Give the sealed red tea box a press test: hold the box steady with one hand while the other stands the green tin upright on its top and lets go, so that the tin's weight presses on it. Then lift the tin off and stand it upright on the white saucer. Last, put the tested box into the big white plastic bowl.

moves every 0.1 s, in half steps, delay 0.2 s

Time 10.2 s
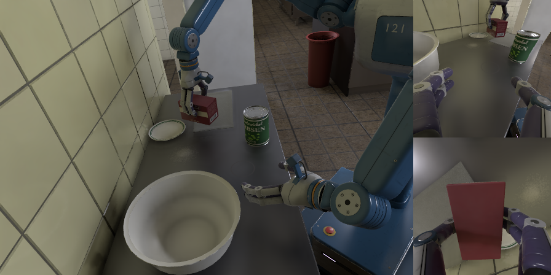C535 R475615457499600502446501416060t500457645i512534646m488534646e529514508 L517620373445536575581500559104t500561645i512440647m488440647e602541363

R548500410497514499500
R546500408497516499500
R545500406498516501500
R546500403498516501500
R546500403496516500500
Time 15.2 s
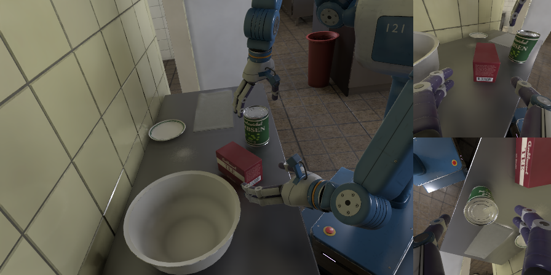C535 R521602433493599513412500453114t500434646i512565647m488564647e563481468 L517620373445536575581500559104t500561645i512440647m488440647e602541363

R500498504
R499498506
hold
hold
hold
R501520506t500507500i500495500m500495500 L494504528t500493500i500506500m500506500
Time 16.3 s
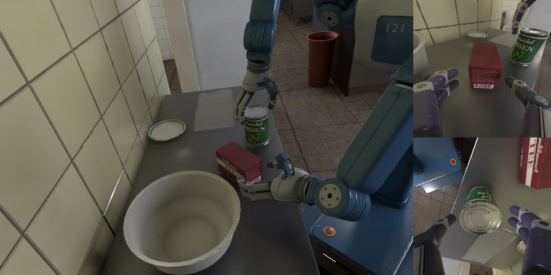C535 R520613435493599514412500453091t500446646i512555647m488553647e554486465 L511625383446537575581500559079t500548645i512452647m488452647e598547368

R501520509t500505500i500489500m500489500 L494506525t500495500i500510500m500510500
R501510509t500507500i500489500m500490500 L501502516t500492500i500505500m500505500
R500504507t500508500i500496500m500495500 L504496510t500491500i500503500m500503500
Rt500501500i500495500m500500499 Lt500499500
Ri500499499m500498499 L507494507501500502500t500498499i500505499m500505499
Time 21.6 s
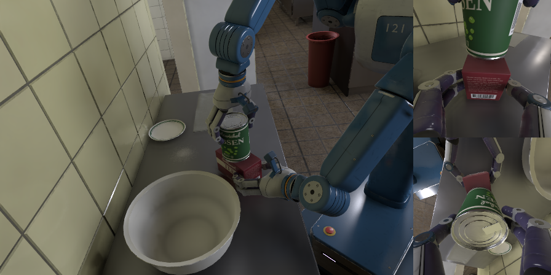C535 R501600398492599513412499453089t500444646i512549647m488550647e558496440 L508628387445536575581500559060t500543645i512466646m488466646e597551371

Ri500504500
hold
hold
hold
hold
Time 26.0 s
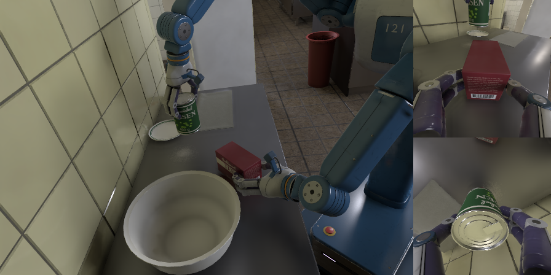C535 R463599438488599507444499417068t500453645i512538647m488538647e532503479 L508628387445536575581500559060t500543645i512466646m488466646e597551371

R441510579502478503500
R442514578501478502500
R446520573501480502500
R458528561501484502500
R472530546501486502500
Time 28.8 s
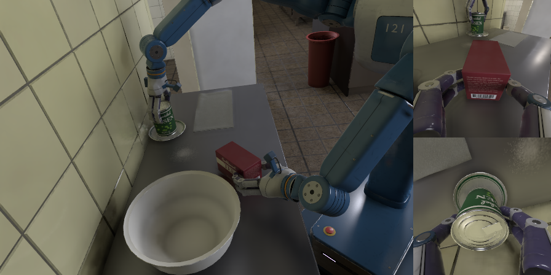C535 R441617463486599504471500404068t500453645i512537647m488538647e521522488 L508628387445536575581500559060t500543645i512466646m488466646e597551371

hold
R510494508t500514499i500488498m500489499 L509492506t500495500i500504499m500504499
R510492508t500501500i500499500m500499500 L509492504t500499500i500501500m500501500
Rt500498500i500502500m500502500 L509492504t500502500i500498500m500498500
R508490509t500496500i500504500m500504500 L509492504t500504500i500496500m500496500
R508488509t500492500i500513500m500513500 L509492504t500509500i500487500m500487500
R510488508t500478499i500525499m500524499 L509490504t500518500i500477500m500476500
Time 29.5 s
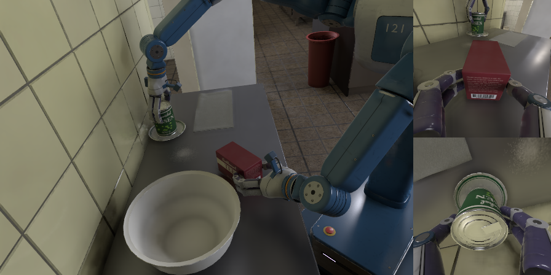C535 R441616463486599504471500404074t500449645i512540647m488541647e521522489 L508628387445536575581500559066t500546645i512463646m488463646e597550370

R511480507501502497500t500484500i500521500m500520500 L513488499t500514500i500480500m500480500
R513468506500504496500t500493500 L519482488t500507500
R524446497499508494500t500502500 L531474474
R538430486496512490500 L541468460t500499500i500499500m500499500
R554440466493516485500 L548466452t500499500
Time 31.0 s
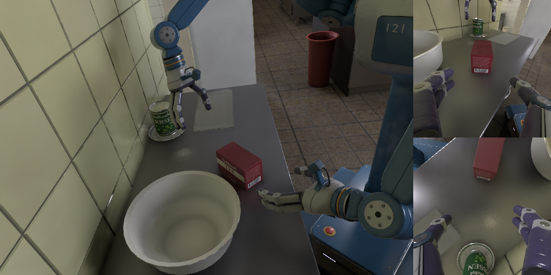C535 R479604423524593473433495426110t500436645i512563647m488563647e528509482 L525620366445536575581500559100t500559645i512442647m488442647e605538358

R565516438483522480500
R557518448487520482500
R546520460489516486500
R532522471491514489500
R518520484495510491500
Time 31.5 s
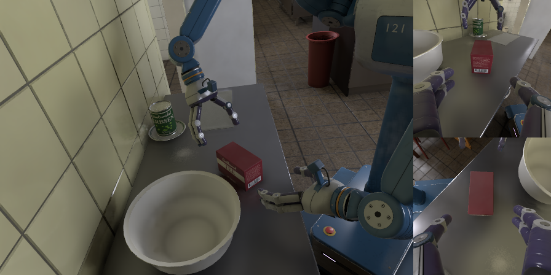C535 R493608408532585458422498438110t500436645i512563647m488563647e529508476 L525620366445536575581500559100t500559645i512442647m488442647e605538358

R510510496497506495500
R505504504
hold
hold
hold
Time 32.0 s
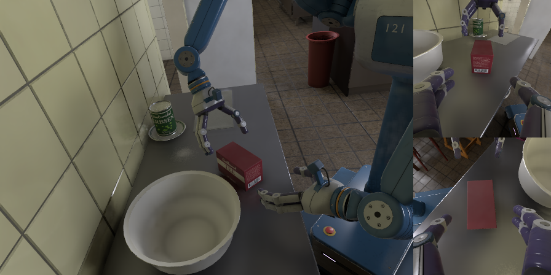C535 R496611405533582454419500442110t500436645i512563647m488563647e528510474 L525619366445536575581500559100t500559645i512442647m488442647e605538358

hold
R500496507
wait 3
R509518492t500512500i500489500m500489500
R516538481
R522548475i500489500m500489500
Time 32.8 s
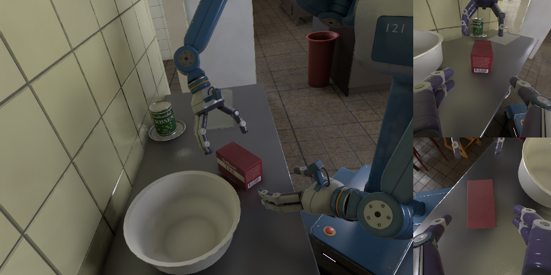C535 R495611405533582454419500442110t500436645i512563647m488563647e528510473 L525619366445536575581500559100t500559645i512442647m488442647e605538358

R523548476t500505500i500489500m500489500
R520542483t500504500i500489500m500489500
R514530489t500504500i500489500m500489500
R510518494t500506500i500489500m500489500
R505508497t500508500i500495500m500495500
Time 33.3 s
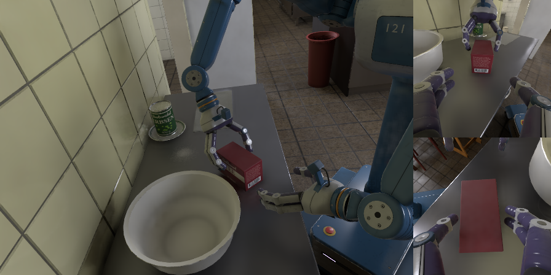C535 R500624398533583454419500442079t500449646i512545647m488545647e527515462 L525620366445536575581500559100t500559645i512442647m488442647e605538358

R503504501t500509500i500495500m500495500
Rt500509500i500496500m500496500
Rt500499500i500499500m500499500
Rt500502499i500497499m500496499
Rt500505499i500494499m500494499
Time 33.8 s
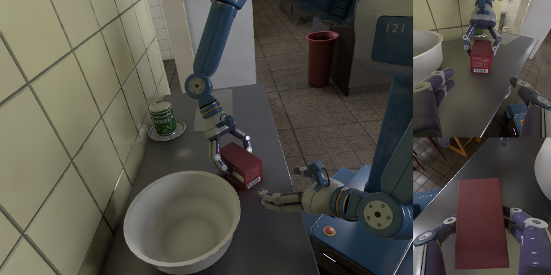C535 R501626397533582454419500442063t500457646i512537647m488537647e527516461 L525620366445536575581500559100t500559645i512442647m488442647e605538358

Rt500508499i500494499m500493499
hold
Rt500510499i500493499m500492499
hold
Ri500492499
hold
R503494505
R503478505501504502500
R502458503501510502500
R502434503500518500500
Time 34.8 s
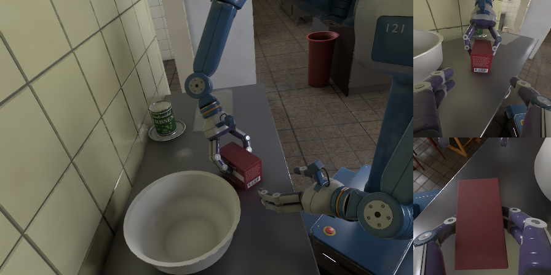C535 R501626397533583454419500442060t500458645i512535646m488535647e528515462 L525620366445536575581500559100t500559645i512442647m488442647e605538358

R501420502500524500500
R495408496500530500500
R492408486500532500500
R483416473500534500500
R476430461500534500500
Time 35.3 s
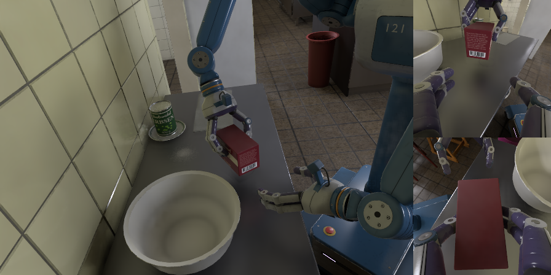C535 R500606395522583448408500460060t500458645i512535646m488535647e535501471 L525619366445536575581500559100t500559645i512442647m488442647e605538358

R470452451499534498500
R464466445500534500500
R461482442500534500500
R461490442498534501500
R462494439498536501500
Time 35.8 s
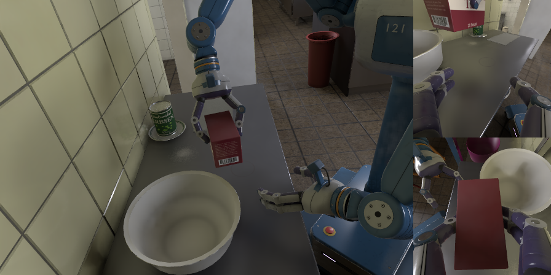C535 R491592382505583445400500492060t500458645i512535646m488535647e542497461 L525620366445536575581500559100t500559645i512442647m488442647e605538358

R462496439498536501500
R461498437498534501500
R461500437500534500500
R464500438498534501500
R467502443498532501500
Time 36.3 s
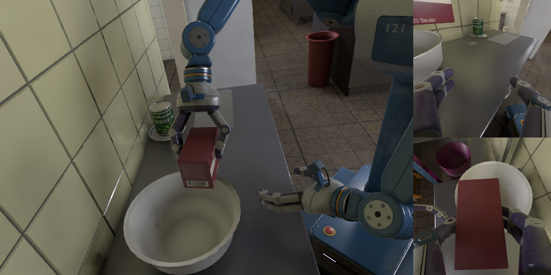C535 R479591364487583446403500524060t500458645i512535646m488535647e544504444 L525619366445536575581500559100t500559645i512442647m488442647e605538358

R472504451499530503500
R480506463498524504500
R488508477497518502500
R496510490498512501500
R500506500
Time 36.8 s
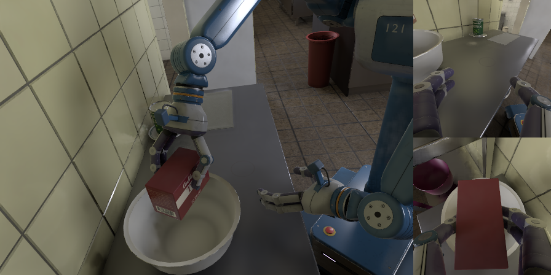C535 R470593349472583451413500549060t500458645i512535646m488535647e544515433 L525620366445536575581500559100t500559645i512442647m488442647e605538358

hold
hold
hold
R505518504
R505542504
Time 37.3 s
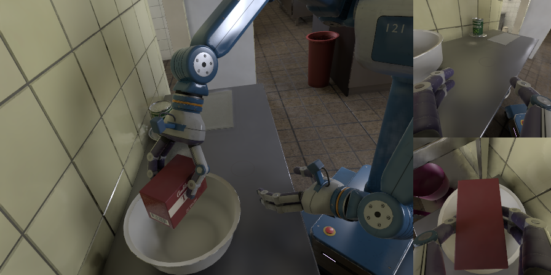C535 R469594348470582452415500553060t500458645i512535646m488535647e544516433 L525620366445536575581500559100t500559645i512442647m488442647e605538358

R505564504
R505576504
R505578504
R508574505
R509560506500500500500
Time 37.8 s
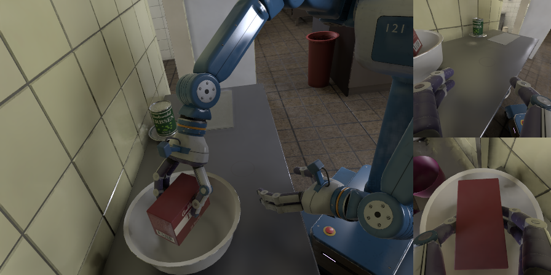C535 R468612348470583452415500553060t500458645i512535646m488535647e541526430 L525620366445536575581500559100t500559645i512442647m488442647e605538358

R509544506
R509528506
R509512506
R509502506
R509500506
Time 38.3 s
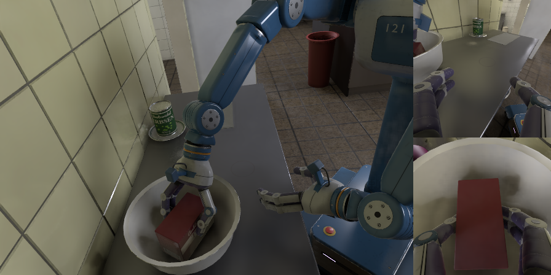C535 R468623348470583453415500553060t500458645i512535646m488535647e540533428 L525620366445536575581500559100t500559645i512442647m488442647e605538358

hold
hold
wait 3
R510498505
hold
hold
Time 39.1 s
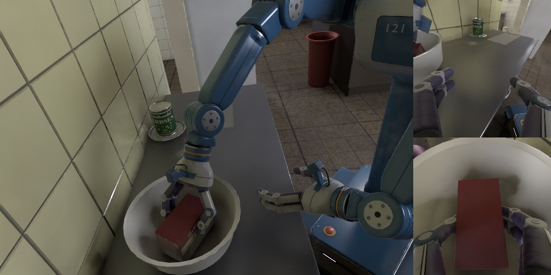C535 R468624348470583452415499553060t500458645i512535646m488535647e540534428 L525620366445536575581500559100t500559645i512442647m488442647e605538358

hold
R510498508t500505500i500497500m500496500
R511496510t500499500i500499500m500499500
Rt500498500i500502500m500502500
R508494509t500496500i500504500m500504500
Rt500491500i500513500m500514500
R510492508t500482500i500523500m500522500
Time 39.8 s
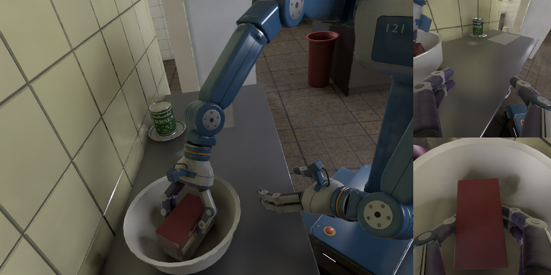C535 R469623348470583452415499553063t500456645i512536647m488536647e540533428 L525620366445536575581500559100t500559645i512442647m488442647e605538358

R512486512t500487500i500519500m500518500
R515476517i500511499
R517458524
R518440529502498499500
R519426526
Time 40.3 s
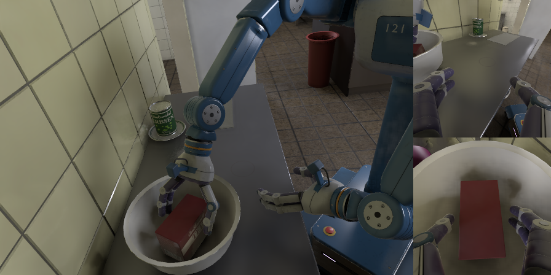C535 R470619350470583453415499553100t500441645i512558647m488557647e541526430 L525620366445536575581500559100t500559645i512442647m488442647e605538358

R515418521
R510418513 L505496504
R506420506
R503430498499500498500
R501442494497500499500
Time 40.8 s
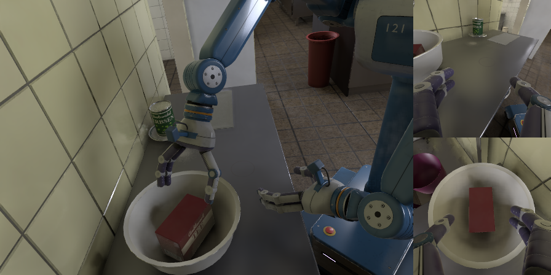C535 R472599355471583453415499552100t500441645i512558646m488558647e546511435 L526619366445536575581500559100t500559645i512442647m488442647e605538358

R500458496498500501500
R501472497
R503484501
hold
hold
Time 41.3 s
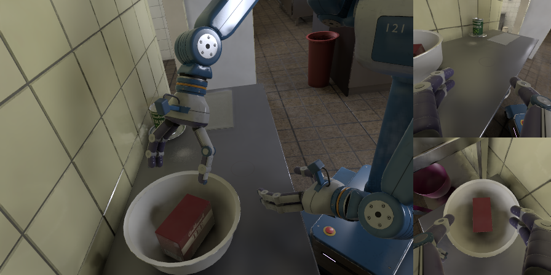C535 R471587353470583453415499552100t500441645i512558646m488558647e547508436 L526619366445536575581500559100t500559645i512442647m488442647e605538358

hold
hold
hold
R505500504
hold
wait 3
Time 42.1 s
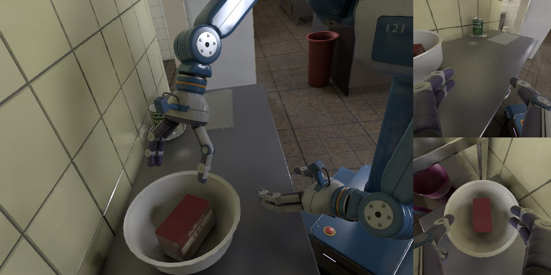C535 R471587353470583452415500552100t500441645i512558646m488558647e547508436 L526619366445536575581500559100t500559645i512442647m488442647e605538358

hold
hold
hold
hold
hold
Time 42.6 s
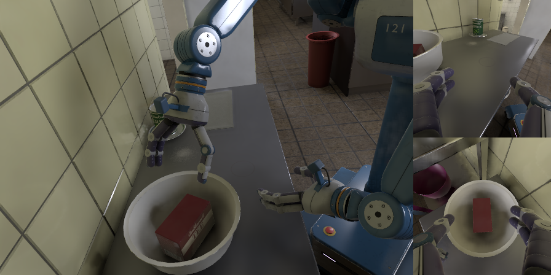C535 R471587353470583452415500552100t500441645i512558646m488558647e547508436 L526619366445536575581500559100t500559645i512442647m488442647e605538358

hold
hold
hold
hold
hold
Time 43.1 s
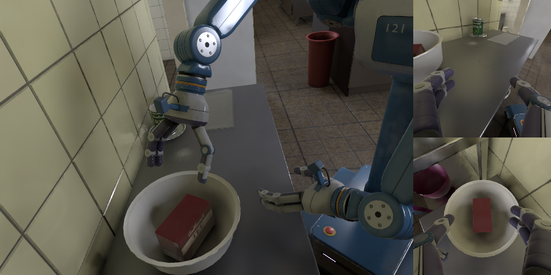C535 R471587353470583452415500552100t500441645i512558646m488558647e547508436 L526619366445536575581500559100t500559645i512442647m488442647e605538358

done
